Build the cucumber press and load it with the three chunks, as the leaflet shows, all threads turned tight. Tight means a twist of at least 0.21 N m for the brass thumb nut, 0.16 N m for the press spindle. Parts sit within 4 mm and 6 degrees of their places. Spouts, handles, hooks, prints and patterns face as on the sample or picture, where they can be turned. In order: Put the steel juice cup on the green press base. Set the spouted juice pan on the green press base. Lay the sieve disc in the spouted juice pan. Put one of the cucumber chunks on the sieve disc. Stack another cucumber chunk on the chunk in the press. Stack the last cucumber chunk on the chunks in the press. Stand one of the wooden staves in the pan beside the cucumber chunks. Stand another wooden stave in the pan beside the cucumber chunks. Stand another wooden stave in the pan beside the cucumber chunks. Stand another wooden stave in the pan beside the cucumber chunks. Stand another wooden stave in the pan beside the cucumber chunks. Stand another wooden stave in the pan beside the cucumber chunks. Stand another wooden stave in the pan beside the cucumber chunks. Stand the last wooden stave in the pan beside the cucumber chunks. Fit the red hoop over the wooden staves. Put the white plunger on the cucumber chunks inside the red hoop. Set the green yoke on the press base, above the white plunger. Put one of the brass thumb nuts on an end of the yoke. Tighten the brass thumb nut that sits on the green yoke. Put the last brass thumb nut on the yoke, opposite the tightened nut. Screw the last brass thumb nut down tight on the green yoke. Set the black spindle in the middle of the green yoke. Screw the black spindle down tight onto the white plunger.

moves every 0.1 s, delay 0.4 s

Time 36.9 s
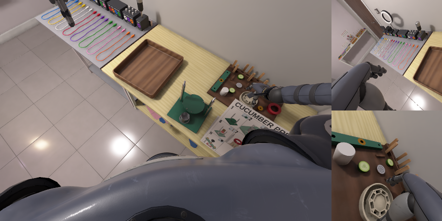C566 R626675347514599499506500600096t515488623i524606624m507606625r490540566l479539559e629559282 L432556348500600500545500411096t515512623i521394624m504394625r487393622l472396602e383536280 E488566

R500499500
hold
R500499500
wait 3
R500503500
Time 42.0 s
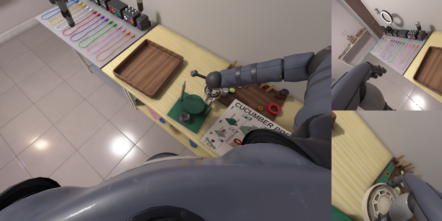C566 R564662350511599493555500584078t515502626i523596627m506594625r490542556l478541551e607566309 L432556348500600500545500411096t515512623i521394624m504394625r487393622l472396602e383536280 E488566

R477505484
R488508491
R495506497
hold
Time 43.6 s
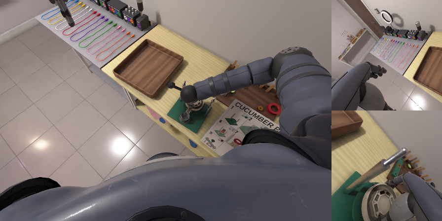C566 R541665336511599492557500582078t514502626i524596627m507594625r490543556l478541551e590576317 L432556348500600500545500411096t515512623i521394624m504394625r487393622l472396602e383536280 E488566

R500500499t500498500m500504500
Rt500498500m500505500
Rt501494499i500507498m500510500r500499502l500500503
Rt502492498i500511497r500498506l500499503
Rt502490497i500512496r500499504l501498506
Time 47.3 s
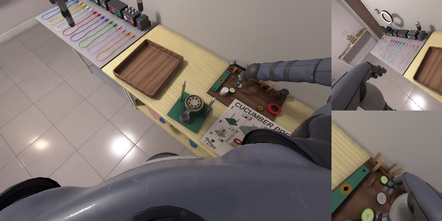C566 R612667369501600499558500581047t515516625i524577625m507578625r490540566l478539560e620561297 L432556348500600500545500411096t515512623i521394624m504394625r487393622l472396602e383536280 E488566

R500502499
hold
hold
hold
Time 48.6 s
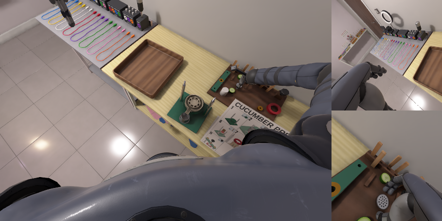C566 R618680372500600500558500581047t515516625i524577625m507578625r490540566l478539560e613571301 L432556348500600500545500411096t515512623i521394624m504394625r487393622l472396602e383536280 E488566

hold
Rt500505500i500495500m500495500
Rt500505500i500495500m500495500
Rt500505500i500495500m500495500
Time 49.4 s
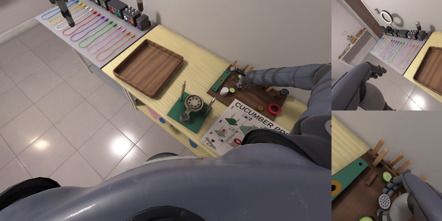C566 R618681372500600500558500581035t515521625i524570625m506571625r490540566l478539560e613571301 L432556348500600500545500411096t515512623i521394624m504394625r487393622l472396602e383536280 E488566

Rt501514497i499496498m500495498l501500497
Rr500500497
Ri499493498m499494498r500500497l501501497
Ri499493499r500500497
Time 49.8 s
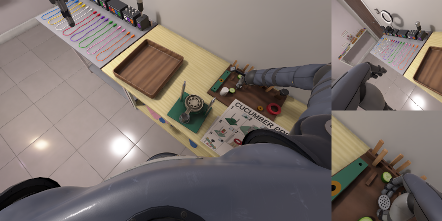C566 R618681372500600500558500581032t515522625i524568625m507569625r490540565l478539559e613571301 L432556348500600500545500411096t515512623i521394624m504394625r487393622l472396602e383536280 E488566

Rr500500497l500500498
Rr500501497l500500498
R500496500
R499490500r500501497l500501498e504490500
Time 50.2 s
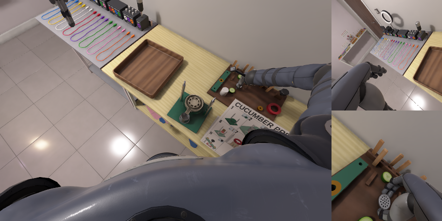C566 R618681372500600500558500581031t515523624i523568625m506569625r490540561l479540555e613571301 L432556348500600500545500411096t515512623i521394624m504394625r487393622l472396602e383536280 E488566

R493481498
R483473495
R472472490r500501499l500501499
R459477486
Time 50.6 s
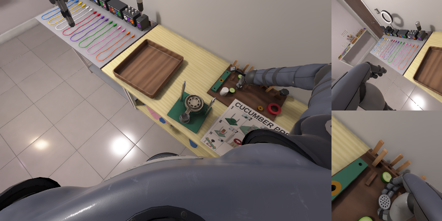C566 R618680372500600500558500581031t515523624i523568626m506569625r490541559l479540553e613571301 L432556348500600500545500411096t515512623i521394624m504394625r487393622l472396602e383536280 E488566

R451484484e501492501
R448490483r499501499l500500499
R447492483
R447493481
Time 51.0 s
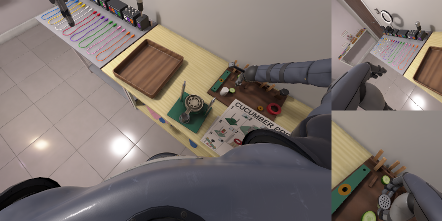C566 R606669369500600500558500581031t515523624i523568626m506569625r490542557l478542552e618563298 L432556348500600500545500411096t515512623i521394624m504394625r487393622l472396602e383536280 E488566

R449493479e489505511
R450493477e487504513
R452492475e486506513
R452492473e485508513
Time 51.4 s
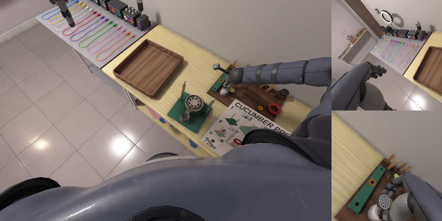C566 R584665361501600500558499581031t515523624i523568626m506569625r490543556l478542551e616564301 L432556348500600500545500411096t515512623i521394624m504394625r487393622l472396602e383536280 E488566

R453493471e483510513
R454493470500499501500e479511514
R457495470e477512514
R462499472
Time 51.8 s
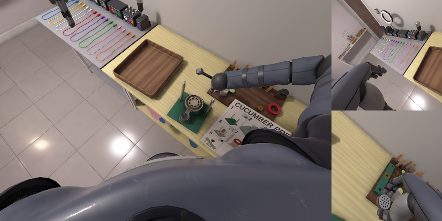C566 R566662352500600500558499581031t515523624i523568626m506569625r489543556l478542551e612565305 L432556348500600500545500411096t515512623i521394624m504394625r487393622l472396602e383536280 E488566

R470503479499500500500
R482506488
R491507494
hold
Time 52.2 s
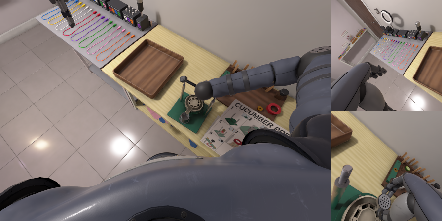C566 R545660338500600501557500582031t515523624i523568626m506569625r489543556l478542551e601572312 L432556348500600500545500411096t515512623i521394624m504394625r487393622l472396602e383536280 E488566

Rt500512498m501495499
hold
hold
R501501500
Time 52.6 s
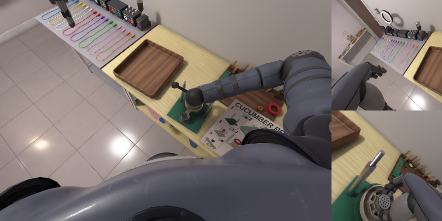C566 R540662335500600500558500582031t515523624i523568626m506569625r489543556l478542551e596576313 L432557348500600500545500411096t515512623i521394624m504394625r487393622l472396602e383536280 E488566

R501502500
R501504500
R500504500t501509498i500495499m500496499
R500503499t500503500i500498500m500498500
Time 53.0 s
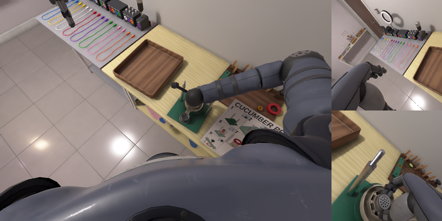C566 R540662335500600500557500582031t514523625i523568626m507569625r489543556l478542551e596576313 L432557348500600500545500411096t515512623i521394624m504394625r487393622l472396602e383536280 E488566

Rt500499500i500501500m500501500
Rt500498500i499502500m500502500
R500500500t500497500i500504500m500504500
Rt500496500i500504500m500505500
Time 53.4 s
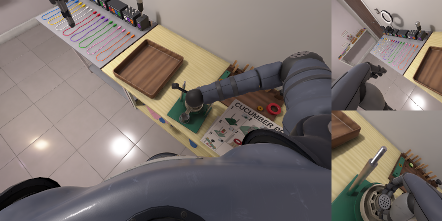C566 R540663335500600500558500582031t515522625i524568626m507569626r489543556l478542551e596576313 L432556348500600500545500411096t515512623i521394624m504394625r487393622l472396602e383536280 E488566

Rt500497500i500505500r500500503l501499504
Rt501499500m500503500r500499504l500499503
Rr500498507l501498506
Rr500499504l500500503
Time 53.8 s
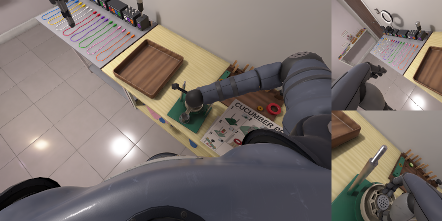C566 R540663335500600500557500582039t514519625i524572626m507573626r489543556l478542551e596577313 L432556348500600500545500411096t515512623i521394624m504394625r487393622l472396602e383536280 E488566

Rr500501503l500501503
Rm499500500r500500502l500500502
Rr500500502
hold
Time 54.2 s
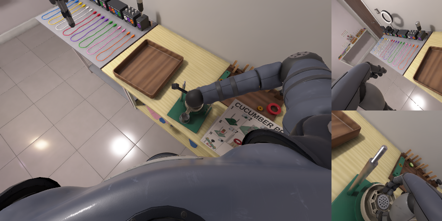C566 R540663335500600500557500582043t515518625i523575626m507576626r490541562l478540556e596577313 L432556348500600500545500411096t515512623i521394624m504394625r487393622l472396602e383536280 E488566

Rr500500501l501500501
R500499500t500499500i500502500m500502500r500499501l501500501
R500494500
R501489500r500499501
R504488502l500499500
R508491505e507490500
R517495512500499500500e513487497
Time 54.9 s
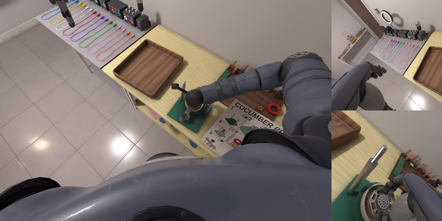C566 R540663335500600500557500582043t515518625i523576626m506576626r490541565l478540559e596577313 L432556348500600500545500411096t515512623i521394624m504394625r487393622l472396602e383536280 E488566

R528499520e520486491
R537502526500499500500e524485487
R542504528500498500500e524485485
R545505528e523487484
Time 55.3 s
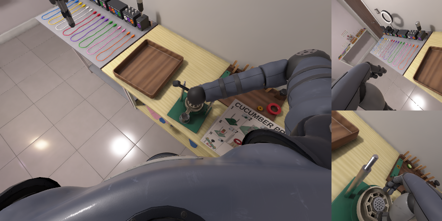C566 R542659336500600500557500582045t515517625i523577626m506578626r490540566l478539559e598573313 L432556348500600500545500411096t515512623i521394624m504394625r487393622l472396602e383536280 E488566

R545504528501498500500e520488485
R546505525e519490484
R548505522500498500500e517491484
R550505517500498500500e516491484
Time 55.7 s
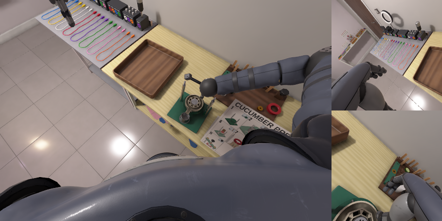C566 R556660346500600500556500583045t515517625i523577626m506578626r490540566l478539559e608567308 L432556348500600500545500411096t515512623i521394624m504394625r487393622l472396602e383536280 E488566

R551505514
R551508511500499500500
R549513509500498500500
R538521506
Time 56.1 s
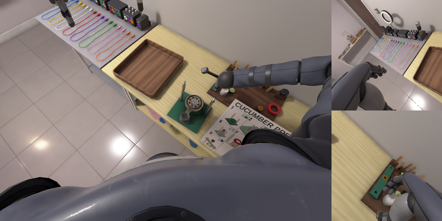C566 R579662357500600500553500585046t515517625i523577626m506578626r490540566l478539559e617562300 L432556348500600500545500411096t515512623i521394624m504394625r487393622l472396602e383536280 E488566

R526526504
R513524503
R505517501e492508508
R500509500
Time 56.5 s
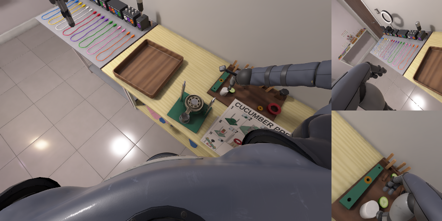C566 R597666362499600499551501586046t515517625i523577626m506578626r490540566l478539559e621561295 L432556348500600500545500411096t515512623i521394624m504394625r487393622l472396602e383536280 E488566

hold
hold
hold
R499504499
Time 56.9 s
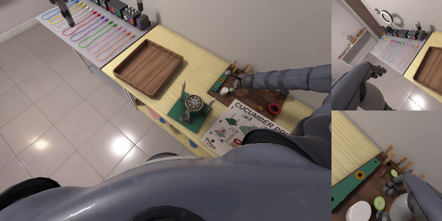C566 R605675363499600499551501586046t515517625i523577626m506578626r490540566l478539559e619565297 L432556348500600500545500411096t515512623i521394624m504394625r487393622l472396602e383536280 E488566

R498509499
R498512499
R499511500
R500507500
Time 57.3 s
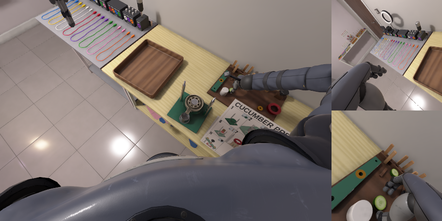C566 R605676363500600500551500586046t515517625i523577626m506578626r490540566l478539559e618566298 L432556348500600500545500411096t515512623i521394624m504394625r487393622l472396602e383536280 E488566

hold
hold
Rt500505500i500495500m500495500
Rt500506500i500494500
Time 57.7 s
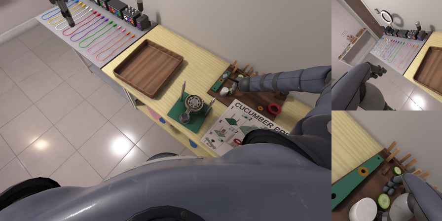C566 R604681362499600500551500586046t515517625i523577626m506578626r490540566l478539559e616569299 L432556348500600500545500411096t515512623i521394624m504394625r487393622l472396602e383536280 E488566

Rt500506500i500494500m500495500
Rt500505500i500494500m500495500
Rt500505500i500494500m500495500
Rt500502500i500496500m500494500
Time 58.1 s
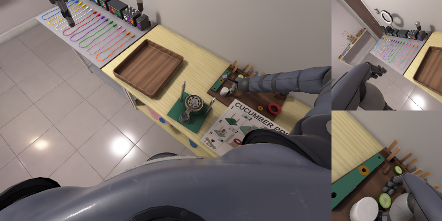C566 R604681362500600500551500586038t515520625i523573626m506574626r490540566l478539559e616569299 L432556348500600500545500411096t515512623i521394624m504394625r487393622l472396602e383536280 E488566

Rt500503499i500497499m500499499
Rt500508498i500496499m500498499r500500499l501501499
Rt501511498r500500497l501501497
Ri499495499m500497499
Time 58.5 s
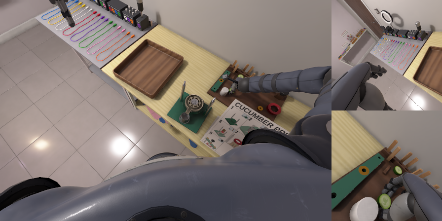C566 R604681362500600500551500586030t515523625i524568626m506569626r490540566l478539559e616569299 L432556348500600500545500411096t515512623i521394624m504394625r487393622l472396602e383536280 E488566

Rm500496499r500500497l501500497
Rt501508498r500500497
Rl500500498
R500498500r500500497l500500498
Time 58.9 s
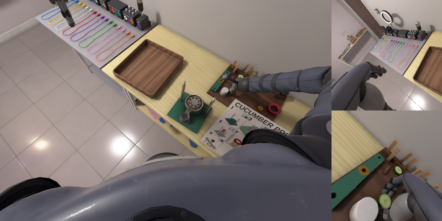C566 R604681362500600500551500586029t515525625i524568626m506569626r490540564l479540557e616569299 L432556348500600500545500411096t515512623i521394624m504394625r487393622l472396602e383536280 E488566

R500493500
R499485500r500501498l500501498
R494474498
R488464495
